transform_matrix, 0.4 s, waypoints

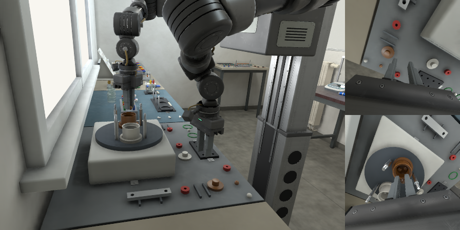R 525 -47 185, 0 0 -100, -69 -73 0, 13. L 302 189 104, 0 0 -100, 29 -96 0, 29. Base. Camera 554 829 454, -21 -92 -33, -98 21 4
right matrix: 0.727 -0.686 0.000 0.525 -0.686 -0.727 0.001 -0.047 -0.001 -0.001 -1.000 0.185; gripper: 0.013
left matrix: 0.957 0.290 -0.003 0.302 0.290 -0.957 0.001 0.189 -0.003 -0.001 -1.000 0.104; gripper: 0.029
base: 0.000 0.000 0.000

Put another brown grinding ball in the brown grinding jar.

right matrix: 0.727 -0.686 0.000 0.524 -0.686 -0.727 0.001 -0.048 -0.001 -0.001 -1.000 0.185; gripper: 0.009
left matrix: 0.999 0.039 -0.005 0.194 0.039 -0.999 0.002 0.300 -0.005 -0.003 -1.000 0.054
